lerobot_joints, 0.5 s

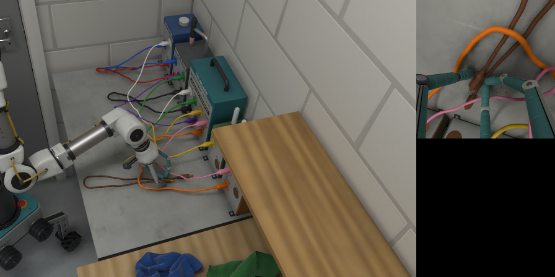R joints -13 18 24 109 10 -83 -61, 365 -595 12, 28 -29 -91, 72 69 0, 16, tips 0 -29 199, 4 3 198, -8 4 200. Torso joints 482. Base. Camera -438 -1157 1372, 59 30 -75, 58 -81 13
{"j1.pos": -12.5, "j2.pos": 18.3, "j3.pos": 24.5, "j4.pos": 109.0, "j5.pos": 10.2, "j6.pos": -82.7, "j7.pos": -60.5, "grip.pos": 9, "thumb_x.pos": 0.0, "thumb_y.pos": -29.4, "thumb_z.pos": 198.9, "index_x.pos": 3.8, "index_y.pos": 2.5, "index_z.pos": 198.2, "middle_x.pos": -8.0, "middle_y.pos": 4.0, "middle_z.pos": 199.9, "t1.pos": 481.8, "forward.pos": 0.0, "left.pos": 0.0, "turn_left.pos": 0.0}

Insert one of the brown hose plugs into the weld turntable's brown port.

{"j1.pos": -12.7, "j2.pos": 18.7, "j3.pos": 25.0, "j4.pos": 110.1, "j5.pos": 10.8, "j6.pos": -83.9, "j7.pos": -60.6, "grip.pos": 15, "thumb_x.pos": 0.0, "thumb_y.pos": -29.8, "thumb_z.pos": 198.8, "index_x.pos": 17.7, "index_y.pos": 8.7, "index_z.pos": 203.0, "middle_x.pos": -7.1, "middle_y.pos": 3.9, "middle_z.pos": 199.7, "t1.pos": 481.8, "forward.pos": -0.1, "left.pos": 0.0, "turn_left.pos": 0.0}
